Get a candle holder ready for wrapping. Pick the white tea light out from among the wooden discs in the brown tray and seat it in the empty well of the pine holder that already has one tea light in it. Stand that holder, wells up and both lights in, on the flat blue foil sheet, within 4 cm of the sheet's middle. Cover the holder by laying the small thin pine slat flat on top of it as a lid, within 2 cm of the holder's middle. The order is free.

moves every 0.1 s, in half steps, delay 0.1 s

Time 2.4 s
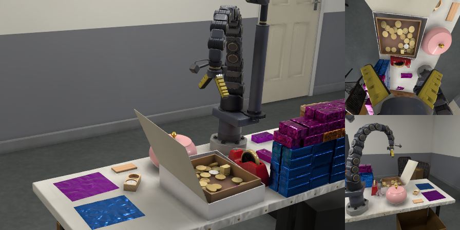C520 R543633679500600500445500583088e555571723

hold
R503518501500506500500
R504542503497516499500
R506570503495524498500
R508590507493530499500
R511602508493532499500
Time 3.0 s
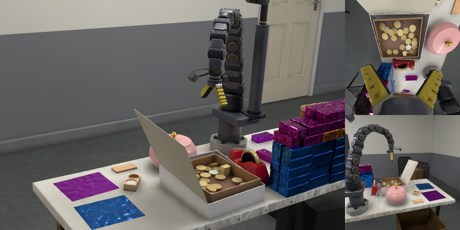C520 R544647679501600497459503591088e556575722

R511606508493530499500
R511606508493530499500
R510604506495530498500
R510606506494530497500
R511604508493528499500
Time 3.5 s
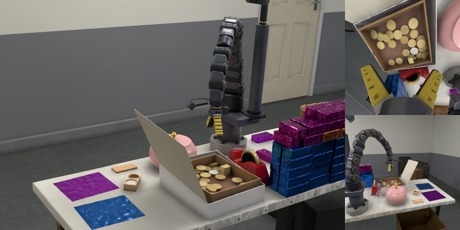C520 R547676681501600491486509599088e556589714

R510604506493526499500
R508604507495526498500
R505588504495522498500
R504568503496514500500
R503542501498508501500
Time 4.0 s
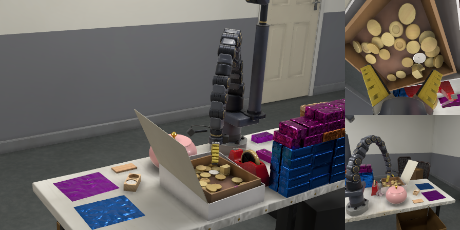C520 R549701682499599486507514599088e554606705

hold
hold
R500500500
hold
hold
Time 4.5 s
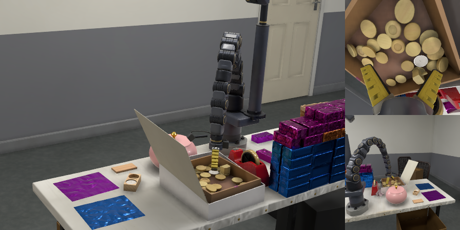C520 R549703682499599487509514599088e555608704

hold
R504522503500488500500
R506544503500478500500
R506546503499480498500
R504536503500486500500
R501528502
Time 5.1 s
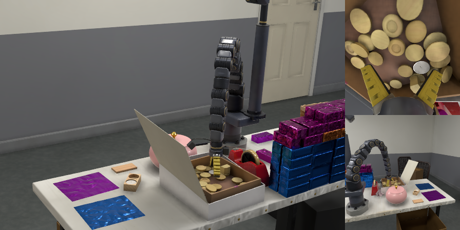C520 R550712683501599487495514599088e552615702

R499522498
R501512488
R501506481
R501502477497500499500
R501498477
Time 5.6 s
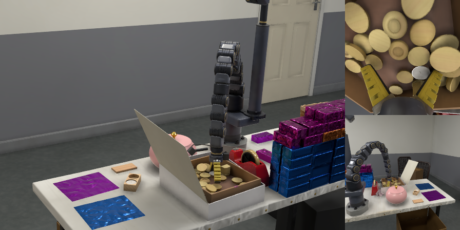C520 R550715679501599486495514599088e552618699

R500486491
R500472509503502501474
R499466528509510500500
R499468537515516499460
R500474538518518500470
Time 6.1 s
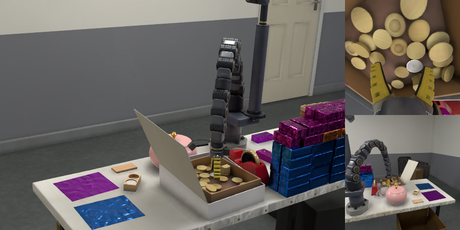C520 R550708683500600492501508600051e554612701

R501480536516516501500
R500490521509510500500
R499496507504504500500
hold
hold
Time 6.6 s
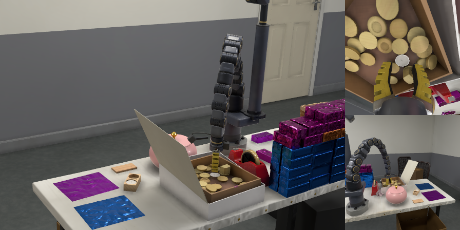C520 R550706688500600500509500600043e557610702

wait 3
R502514499500506500500
R504526498500512500500
R504528498500510500500
R503522501500506500500
R500518500
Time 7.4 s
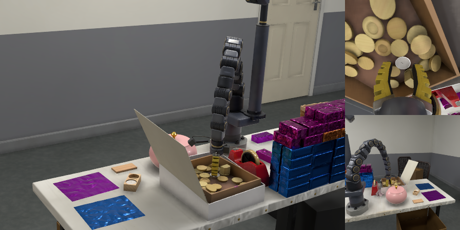C520 R551711687500600500515500599043e557614700

R500516500
hold
hold
R499500498500500500484
hold
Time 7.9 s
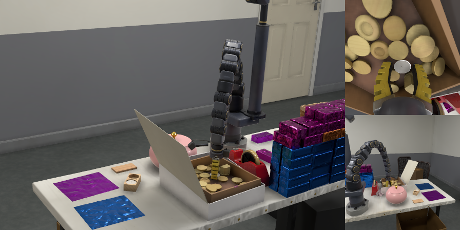C520 R551713687500600500515500599043e556616699

hold
hold
hold
R500502500500500500494
hold
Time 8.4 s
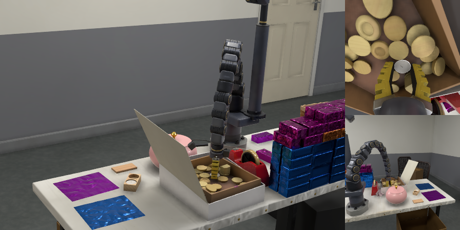C520 R551713687500600500515500599034e556616699

hold
R500486500
R500470500
R500452500
R500444500
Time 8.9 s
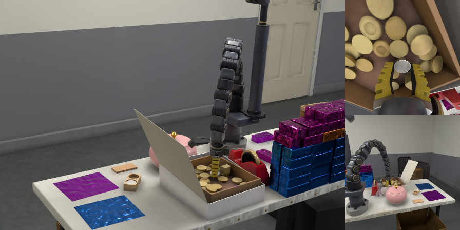C520 R551708687500600500515500599033e558611702

R500448500
R499458498
R501478502
R501492502500500500500
R500500500
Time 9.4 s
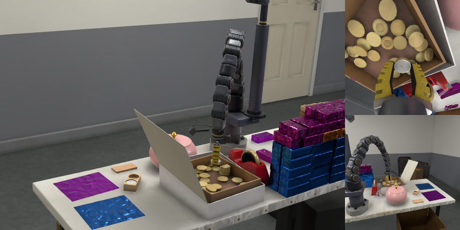C520 R551698687500600500515500599033e559604705

hold
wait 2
R477486503500492500500
R451474510500484500500
R423470518500480500500
R407474524500478500500e412482535
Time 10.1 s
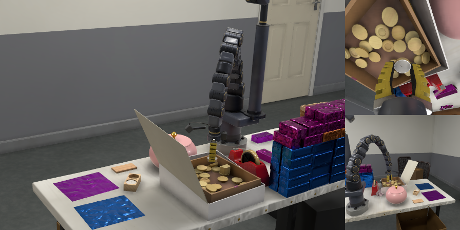C520 R544695689500600500508500600033e551600709

R395482528500476500500
R396490530500478500500
R395496528500478500500
R396500526500478500500
R393506520501478502500
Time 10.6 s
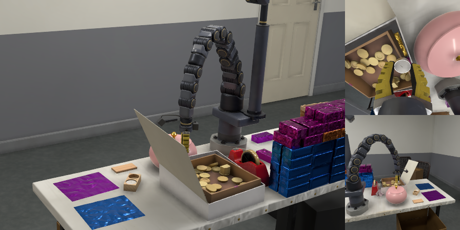C520 R516691696501600500487501599033e526600719

R394512513501476502500
R394520501500474500500
R397528489500472500500
R407540470500470500500
R421550453501468502500
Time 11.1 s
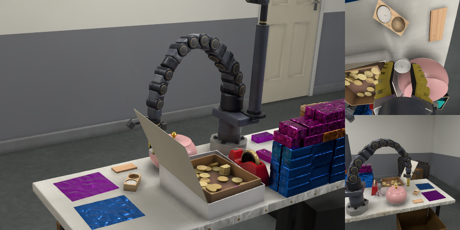C520 R487696696501600500464500593033e507612719

R441558448499470503500
R462560454498476501500
R481550469498486501500
R495538487500494500500
R500520496
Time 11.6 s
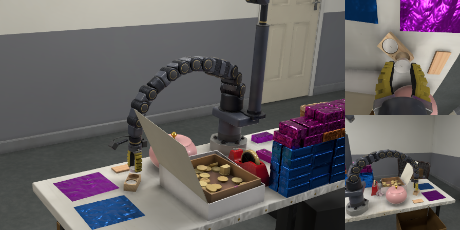C520 R475711686500600500446500584033e503630710

hold
R502500499
hold
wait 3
R499504503
R498510505
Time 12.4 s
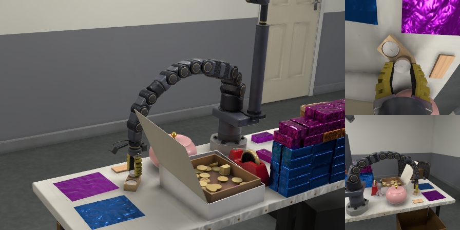C520 R475712686500600500446500584033e503631710

R498512505
R498510501
R499508498
R500508500
hold
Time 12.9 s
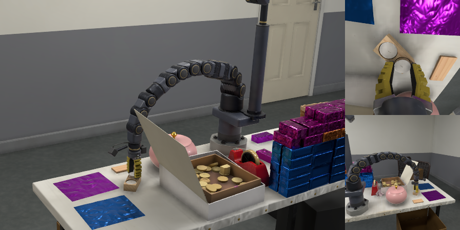C520 R475715687500600500446500584033e503633710

hold
hold
R499500498500500500511
hold
hold
hold
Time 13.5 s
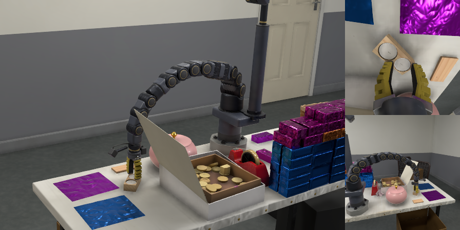C520 R475715687500600500446500584043e503633710

hold
hold
R500480500
R500462504500500500504
R494462531
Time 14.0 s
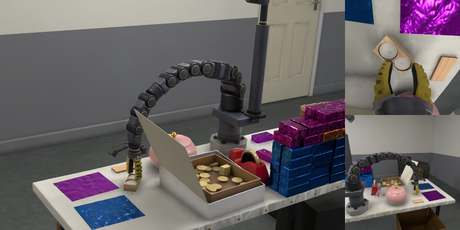C520 R475712687500600500446500584043e503630711

R487480561500498500505
R484494581
R481500589
R483506593
R480504587
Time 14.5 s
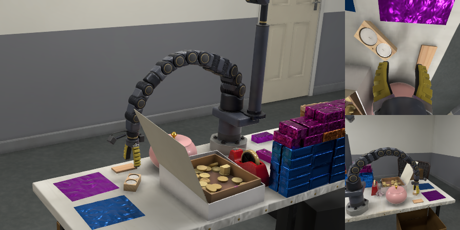C520 R471709705500600500445500583054e497623727

R485508571
R490510550
R495506525
R497502508
hold
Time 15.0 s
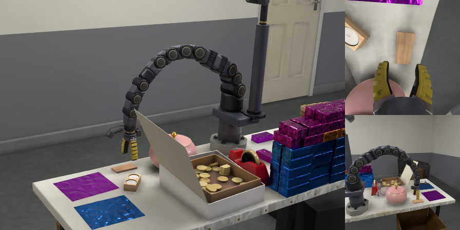C520 R468710719500600500445500583054e493622735

hold
hold
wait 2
R500524500
R500546500
R503546501
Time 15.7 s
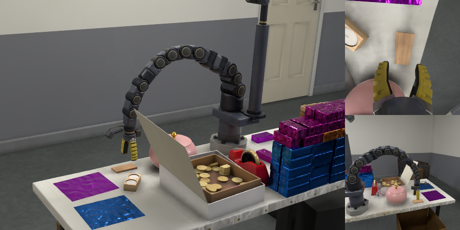C520 R468714719500600500445500583054e493627734

R500534500
R499526498
R500522500
R500512500
hold
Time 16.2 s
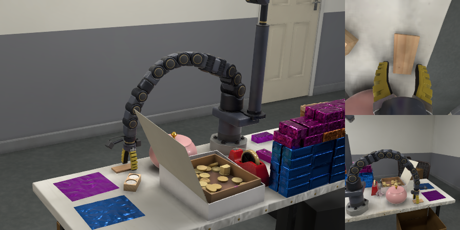C520 R468722719500600500445500583054e492632733

hold
R500500500500500500476
R500500500
hold
hold
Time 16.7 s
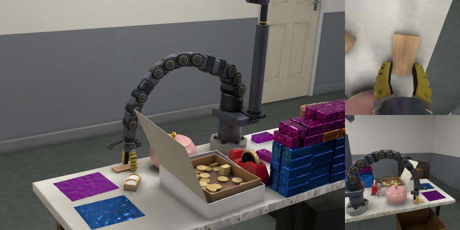C520 R468722719500600500445500583040e492632733

hold
hold
R500478500
R501454497500496500490
R501444486500486500500
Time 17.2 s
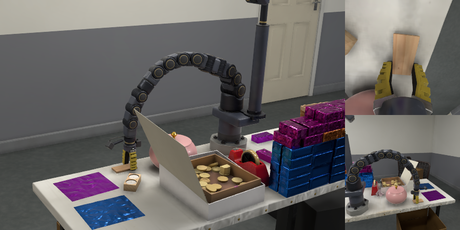C520 R468717718500600500444500583040e492628734

R506448469500472500500
R511464449500460500495
R513486434500452500500
R515498426500448500500
R516500424500448500500
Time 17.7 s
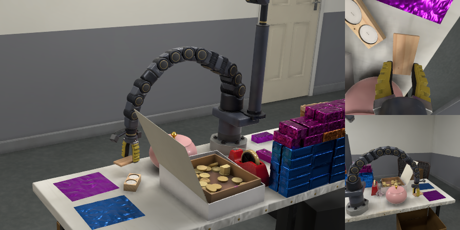C520 R471710705500600500418500557040e497624724

R516502424500448500500
R514502427500448500500
R514506441500454500500
R509506452498464501500
R507504474500480500500
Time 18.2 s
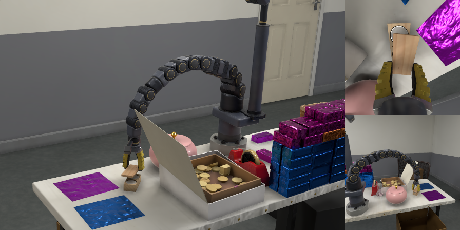C520 R475710688500600500402500520040e503629712

hold
R498500501500500500500
hold
hold
hold
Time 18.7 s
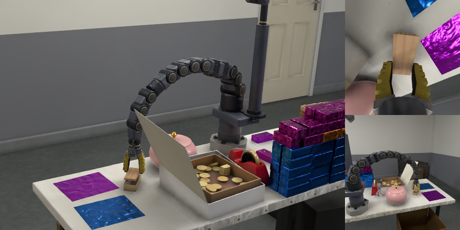C520 R475711686500600500401500514040e503629711

hold
R499512503
R500522504
R500520504
R500514500
hold
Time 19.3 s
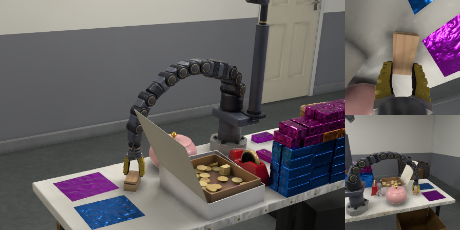C520 R475715687500600500401500515040e502632711

R500502500500500500520
hold
hold
hold
hold
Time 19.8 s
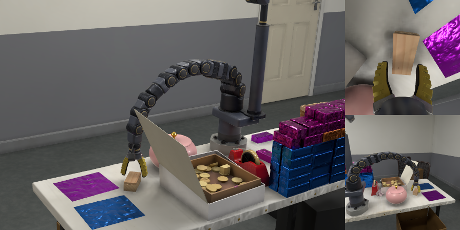C520 R475715687500600500401500515056e502633711

hold
R499502503488500502500
R500506504473500505500
R502508508469500505500
R502508508466500504500
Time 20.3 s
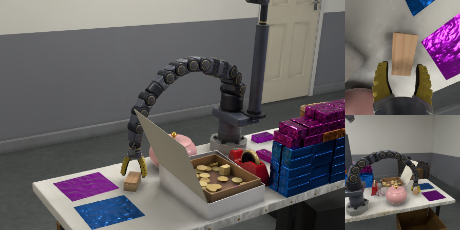C520 R475716688498599485401500514056e501630717

R503508510466500504500
R502508508467500506500
R502510508467500506500
R502510508466500504500
R504510507469498505500
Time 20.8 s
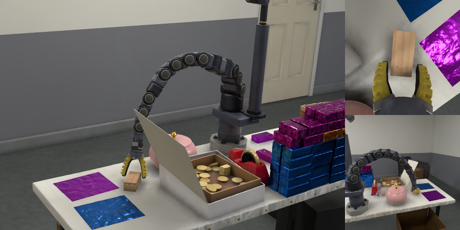C520 R475719690493587452401501515056e499635732

R501508506473498505500e511532542
R500504504484500504500
hold
hold
hold
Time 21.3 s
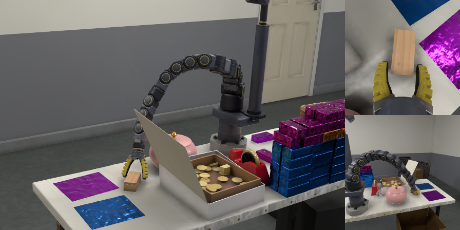C520 R476719691492582443401500515056e501639738

R500500500500500500474
hold
R500500500
hold
hold
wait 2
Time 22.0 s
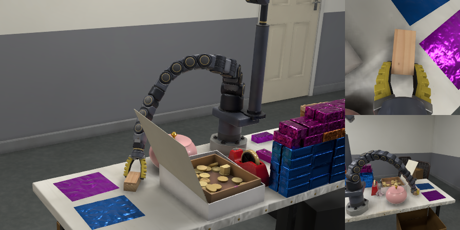C520 R476719691492582443401500515042e501639738

hold
R500486500
R498476501e483472511
R498480501
hold
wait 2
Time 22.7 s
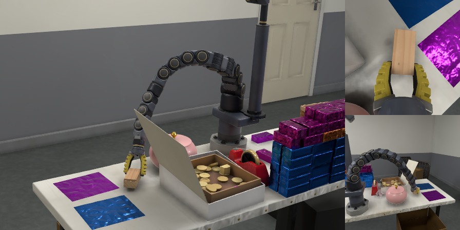C520 R475716691492582443401500515042e499635740

R493496479
R485494454
R479492434
R477492426
R475494423
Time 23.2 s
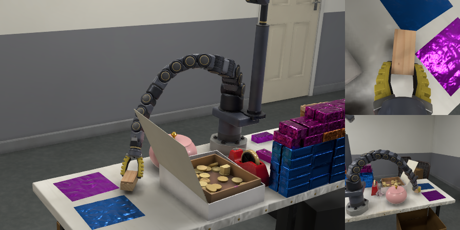C520 R472715680492582443401500514042e500637727

R473494419
R476498420
R474498421
R473502424498500501500
R474504425e491562462
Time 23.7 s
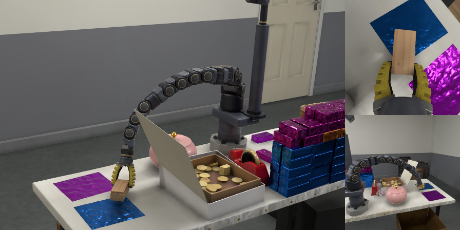C520 R465714659492582444401500514042e502648710

R479506439e488562477
R486508456497500499500e490562489
R492514477e491550500
R498518492e493532504
R496516497e493520504
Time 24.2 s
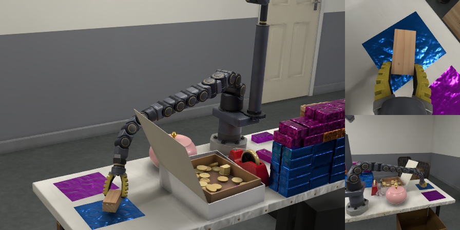C520 R462717646492582443401500514042e500662706

R498516501e494514506
R499510503e496508505
Re498502501
hold
hold
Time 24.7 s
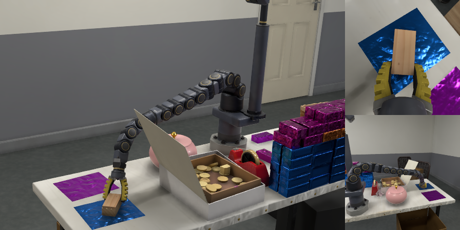C520 R462719646492582443401500514042e499663707

R500502500500500500517
hold
hold
hold
R500488504
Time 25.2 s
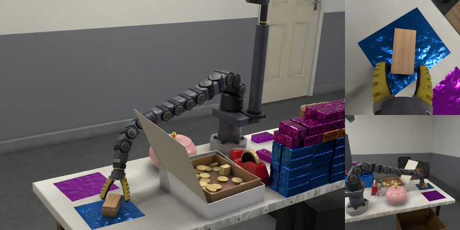C520 R462719646492582443401500514060e499664707

R500470513
R502454521
R504446525
R500440534502500499509
R496432545
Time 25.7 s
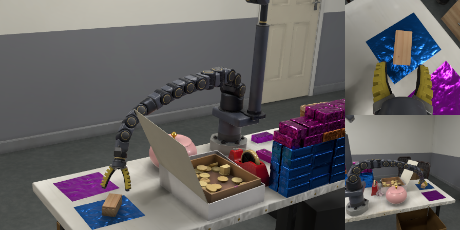C520 R462708652492582443401500514064e498644709

R496434548500500500510
R497446538
R499466523
R498486510
hold
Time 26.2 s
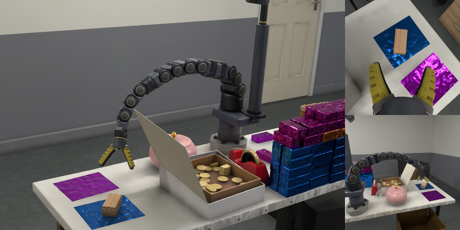C520 R461696661492582443401500514075e497630716

hold
hold
hold
hold
hold
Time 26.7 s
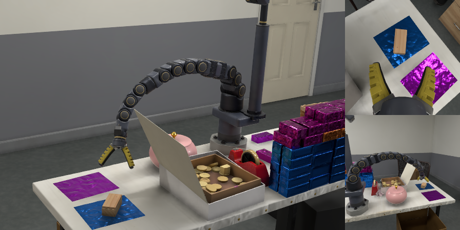C520 R461696660492582443401500514075e497630716

hold
hold
hold
hold
hold
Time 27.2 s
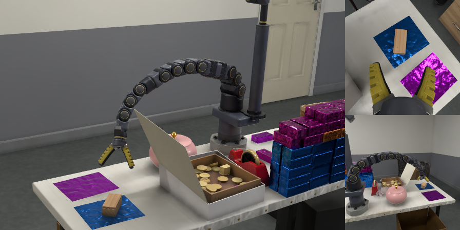C520 R461696660492582443401500514075e497630716

done
